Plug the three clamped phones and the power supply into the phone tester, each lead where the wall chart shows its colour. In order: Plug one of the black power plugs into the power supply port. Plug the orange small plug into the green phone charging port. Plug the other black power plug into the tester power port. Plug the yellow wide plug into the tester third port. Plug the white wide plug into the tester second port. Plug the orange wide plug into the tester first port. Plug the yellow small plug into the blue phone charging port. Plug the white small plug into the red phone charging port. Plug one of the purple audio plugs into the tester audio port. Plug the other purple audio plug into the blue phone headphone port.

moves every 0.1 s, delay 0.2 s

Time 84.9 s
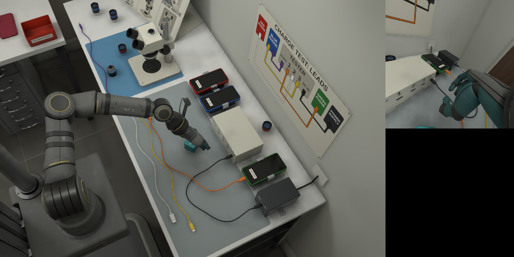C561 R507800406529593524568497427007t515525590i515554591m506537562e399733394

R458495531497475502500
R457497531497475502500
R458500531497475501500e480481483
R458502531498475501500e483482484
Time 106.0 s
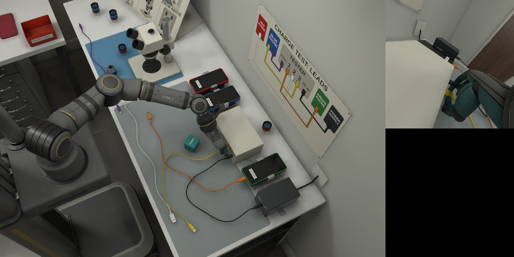C561 R531822406526596496535486407004t511528590i515551594m506538553e433758430

R500500501491500495500t501498500i500502500
R500499500492500496500t500497500i500503500
R499495499t501496500i500504498m500499504
R497489498t502498500i500502498m500500505
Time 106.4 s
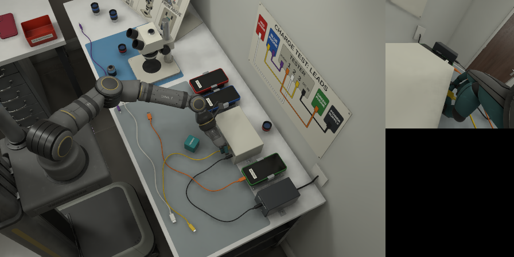C561 R532822406531594487534476409008t512526590i514554594m506538553e431763430

R491479495m500500505
R485470491i500499499m499500505
R477462486500503500500m499499504
R474459482500507501500m500499503e478479514
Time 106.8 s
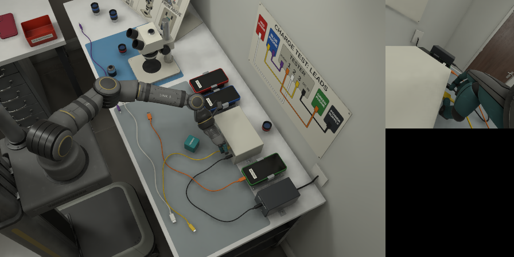C561 R530818405533593484534473410011t514523590i514556592m506537558e427760432

R483469483501513501500t501500500m500500502
R494482484503519501500
R500494484503523501500
R498499481504525501500
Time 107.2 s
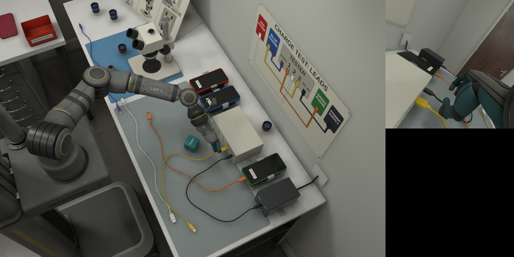C561 R523806400531593482526474407010t514523590i515556591m505536562e423755435

R492501479504525501500
R487502476504525500500
R483502474504525500500
R481503473504525500500
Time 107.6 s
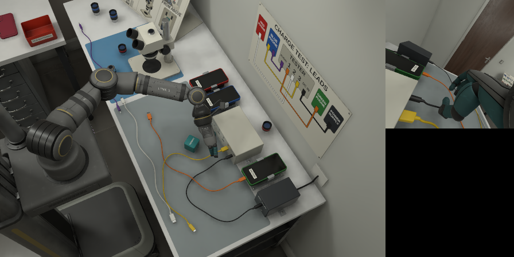C561 R522806394525595479500478402010t515523590i515556591m505537562e431754432

R480502472504525500500
R479503472504525500500
R479502472504525499500
R479502472503525499500e512500492
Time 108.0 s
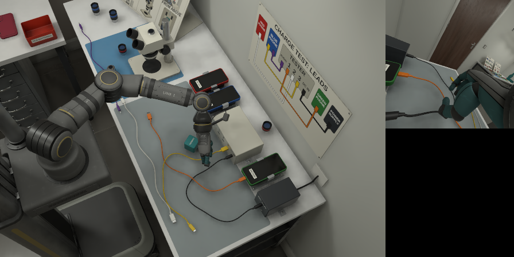C561 R515807386519595477472483405010t515523590i515556591m505537562e435753429

R479502472503525498500e512501492
R479503472503525498500
R478503471503525498500
R476502471503525498500
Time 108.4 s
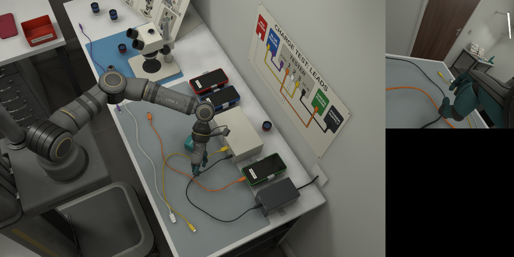C561 R508807377514596476447487417010t515523590i515556591m505537562e438752427

R473502469503525498500
R469502467503525497500
R463503464503524497500e504497497
R459504464502523497500e501499499
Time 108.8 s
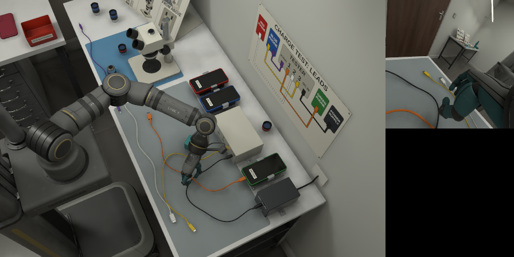C561 R500808367510596476425491435010t515523590i515556591m505537562e441751425

R459510466501520498500e502503498
R464518471501516498500e503505497
R475525480501510499500e503511496
R485527487500506500500e502513496
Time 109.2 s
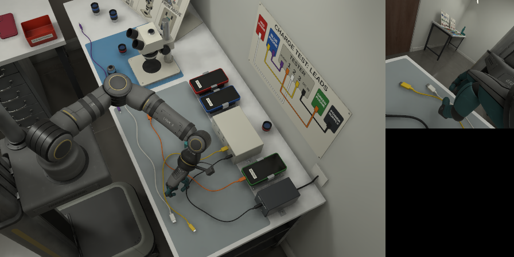C561 R486811356508597476411496455010t515523590i515556591m505537562e442751424

R493523494500503500500
R497518497
hold
hold
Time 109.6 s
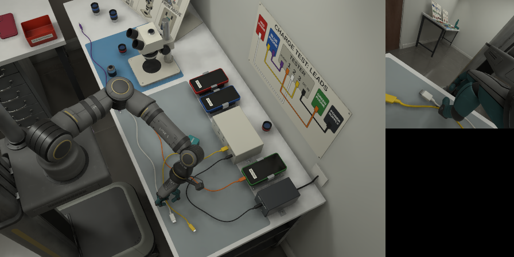C561 R481819352506597476408497462010t515523590i515556591m505537562e442754423

hold
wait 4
R501504498t500499500i500501500
R502508495500499500500
R503515491
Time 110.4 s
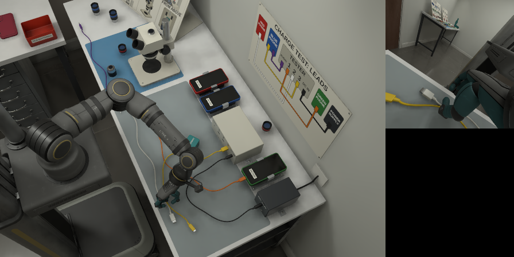C561 R481821352506597476407497462010t515523590i515556591m505537562e443755423

R504520488501498500500
R504522487
R504520487500498500500
R503514490
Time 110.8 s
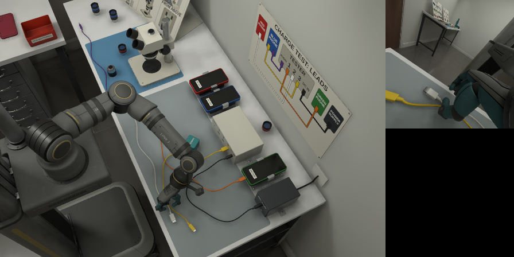C561 R482826349507597476408497461012t515522590i515557591m505537562e445758420

R503509493
R502506496500500500500
R500505497
R499504498
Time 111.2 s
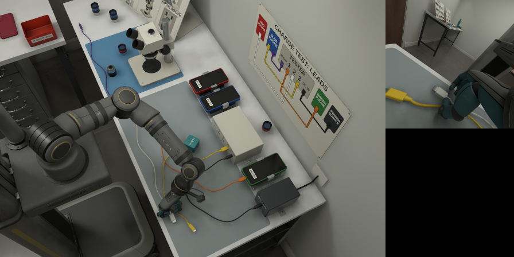C561 R483830346507597476408497460012t515522590i515557591m505537562e446760417

R498504498
R499504499
R500504500
R500503500
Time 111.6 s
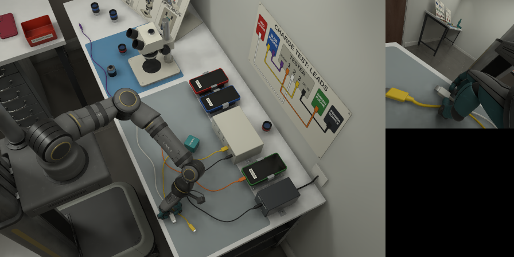C561 R482832345507597476408497460012t515522590i515557591m505537562e447760417

hold
hold
Rt500504501i501495500
hold
Ri500495500
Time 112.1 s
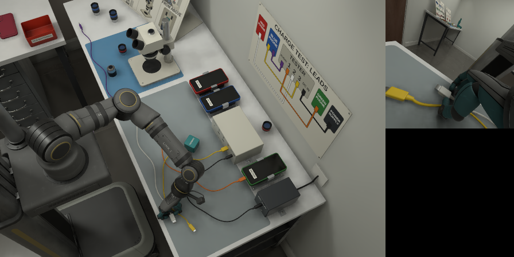C561 R483832345507597476408497460011t515523590i515556592m505537562e447760417

Rt500503500i500495500
Ri500495500
Rt499499500i500499500
Rt500506498i501494497m500500499
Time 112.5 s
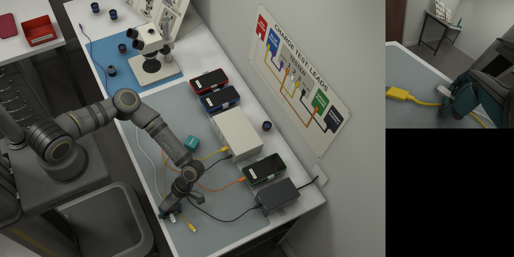C561 R483832345507597476408497460006t515524590i515550592m505537562e447760417

Rt501512495i503488493m500500497
Rt501516493i503486491
Rt501516493i500486491m500500497
Rm500500497
hold
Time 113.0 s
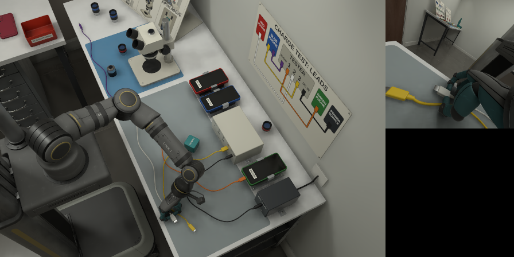C561 R483832345507597476408497460005t515525590i518549592m505537559e447760417

Ri501485491m500500497
hold
hold
Rt502516492m500500498
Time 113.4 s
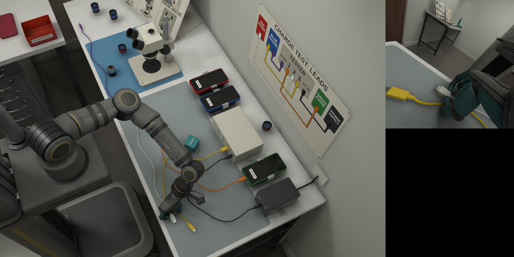C561 R483832345507597476408497460005t515526590i516549592m505537556e447760417

R500499500
R500494500
R500484500m500501499
R500472500t501515493i503486491e497489507
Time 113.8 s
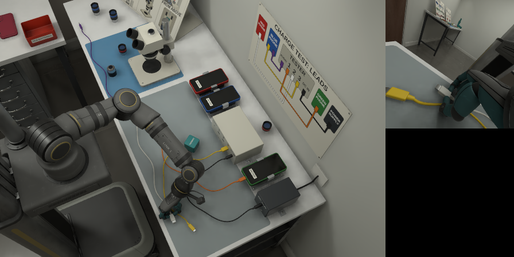C561 R483832345507597476408497460005t515526590i515549592m505537554e447760417

R499459502t501510496i502490495m500501499e495485510
R498447505t500508497i501492496
R501442512500496500500i501492496
R507444521500490501500t501510496i502490495
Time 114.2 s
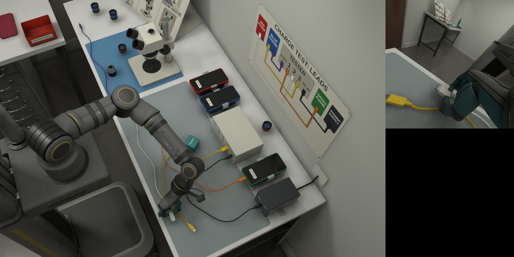C561 R482823346507597476408497460005t515525591i516549592m505538553e445756420

R513454528500484501500t501512495i502489494
R518467533500479501500t501513494i502488493
R521478534500477501500t502515493i503486492e478492517
R523485535499476501500t501510495i501490494e478496516
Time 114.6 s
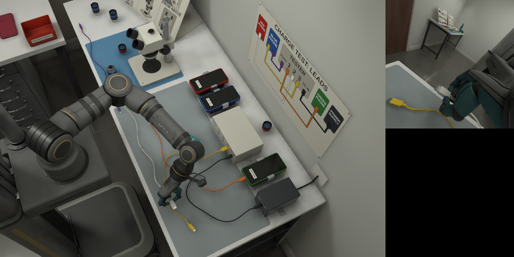C561 R485805352509597478414497450006t515525591i515549592m505538553e439747426

R523488534499475501500t501508496i500492495e479497514
R523490534500475500500i502492495e480496513
R521491533500475500500e481496512
R520493533500476500500e482497510
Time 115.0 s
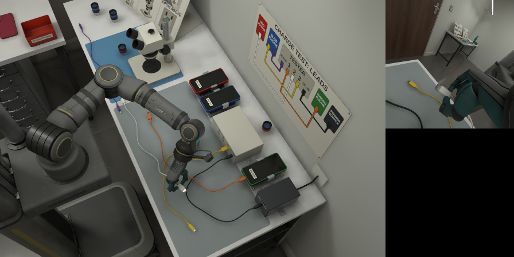C561 R492800364514597480431495428006t515525591i516549592m505538553e433746431

R518495532500475500500
R515497530500475500500
R513500529500475500500
R511502528499476500500
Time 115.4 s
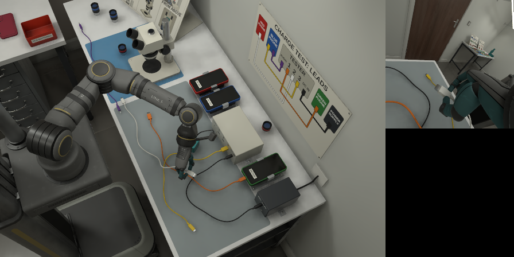C561 R499798375519597485454495412006t515525591i516549592m505538553e426745435

R509505527499476500500
R507507526500475500500
R505509525500475500500
R503511524500475500500e476501507
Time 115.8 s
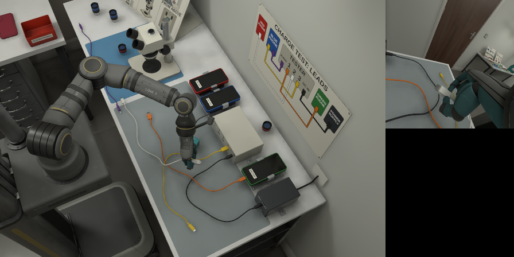C561 R503799384522597490480494402006t515525591i516549592m505538553e420744437

R501513522499475500500e476500506
R500514522499476500500e478499505
R500515522500476500500e480497504
R501516522500477500500e484497503
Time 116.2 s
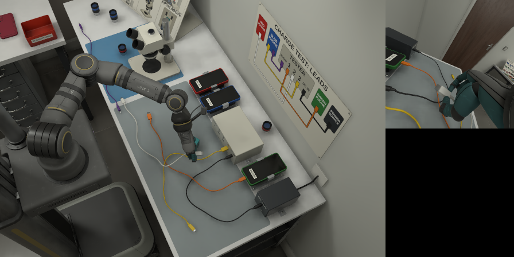C561 R504802392524597496508494401006t515525591i516549592m505538553e413744439

R505520521500479500500e493497501
R512525521500482500500e501503500
R516529519500487500500
R518527515500492500500
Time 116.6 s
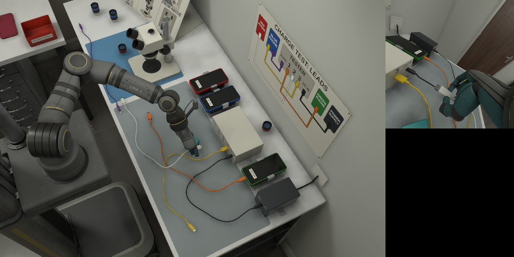C561 R505808400524597502533493406006t515525591i516549592m505538553e409743440

R516523511t501510496i501490495
R513517507501498499500t502512495i502489494
R508510504t501508497i501492496
R504505502i501492495
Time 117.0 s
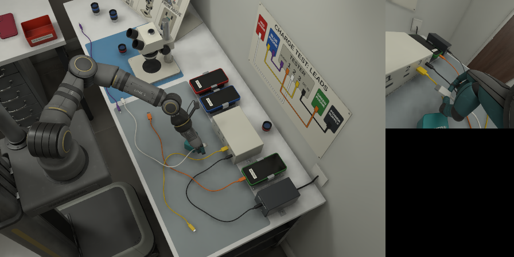C561 R510817405524597504542493409006t515525591i515549592m505538553e413748439

R502502500500500500500
hold
hold
hold
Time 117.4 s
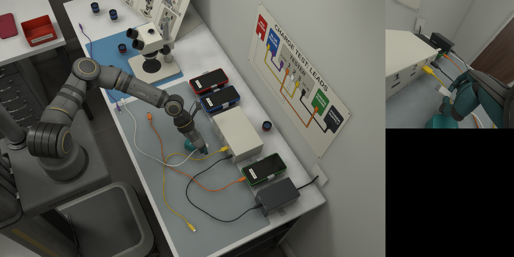C561 R512819406525597504542493410006t515525591i515549592m505538553e414749439

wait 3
R504501502
R509502505500501501500
R517505509500502502500
R523506512500502503500
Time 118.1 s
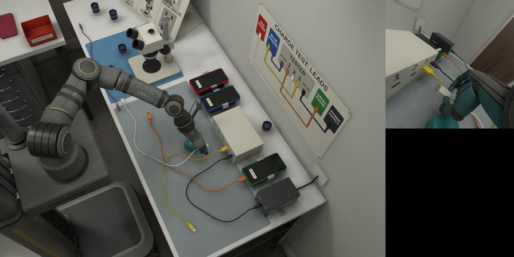C561 R512819406524597504542493410006t515525591i515549592m505538553e415750439

R524506512500502502500t501509496i502491495
R522505511t501511495i502489494
R516503508500501501500t501512494i502488493
R511501505t501514493i503487492
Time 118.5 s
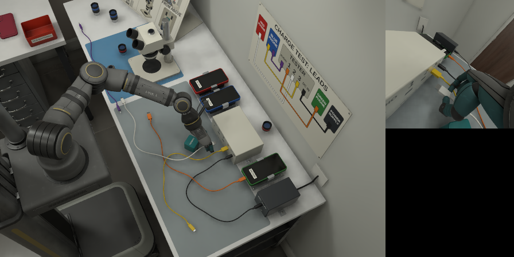C561 R519821410522598503540494409006t515525591i515549592m505538553e422753436

R506500503t502515492i502485491
Rt501511495i499489494
Rt501508496i501492495
hold
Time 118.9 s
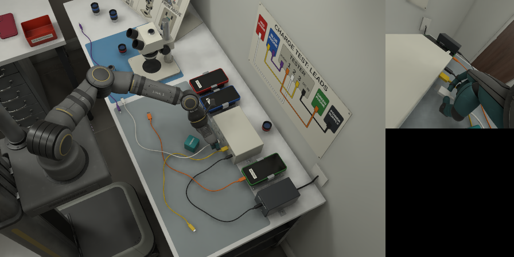C561 R523822412521598503540494408006t515525591i515549593m505538553e425754435

hold
hold
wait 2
R502500499
R502500499500499500500
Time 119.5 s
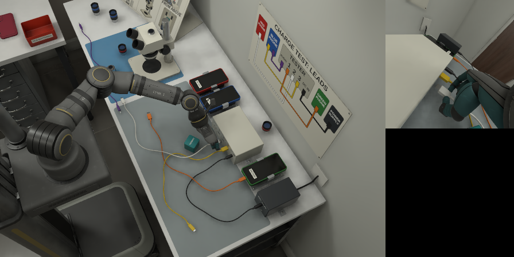C561 R523822412521598503540494408006t515525591i515549592m505538553e425754435

R503500499
R502500500
R502500501500499500500
R502500501
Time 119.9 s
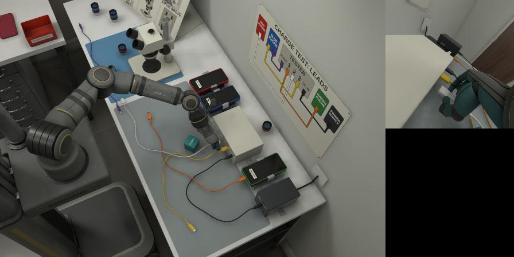C561 R523822412521598503540494409006t515525591i515549592m505538553e426754434

R502500500
R503499500
hold
R503500500
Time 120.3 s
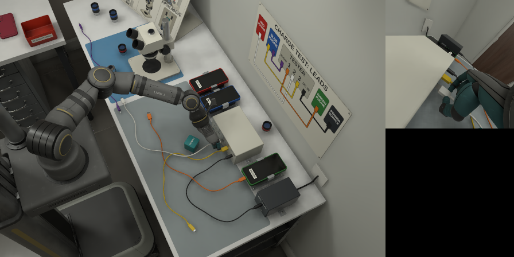C561 R524822412521598503541494409006t515525591i515549592m505538553e426754434

R502500500
R502500501
R502499501499501500500
R503500501
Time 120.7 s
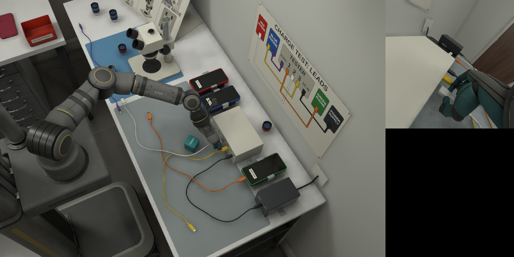C561 R525822412521598503541494409006t515525591i515549592m505538553e427754434

R503500501t501510496i502490495
Rt501512495i502489494
Rt502513494i503487493
Rt502515493i503486492
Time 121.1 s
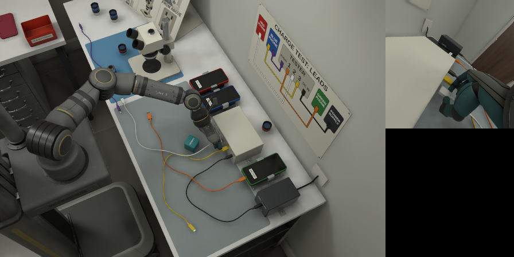C561 R525822412521598502540493409006t514525591i515549592m505538553e427755433

Rt502516492i503485490
Rt503517492i504484490
Rt504524485i505478483m500500501
Rt505529479i507474476
Rt505529478
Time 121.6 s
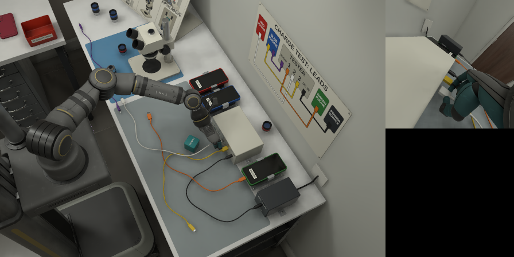C561 R525822412521598502540493409005t514526591i515549592m505538553e427755433

R502500501t505530477i507473475
R502500502499500499500m500500499
R503500501
R504500501499501499500
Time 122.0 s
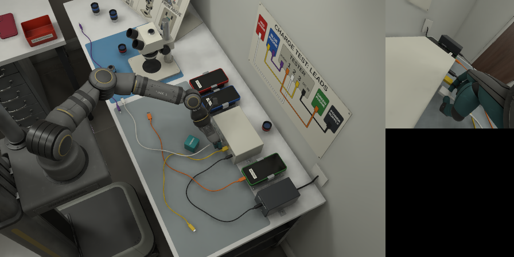C561 R525822413521598502540493409005t515526591i515550593m505538553e427755433

hold
R505499501
hold
R505499502499500500500
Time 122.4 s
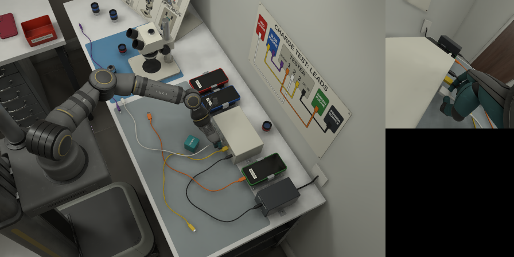C561 R525822413522597501539492408005t514527591i515550593m505538552e427756433

hold
R505500502
hold
R504501502500500500500
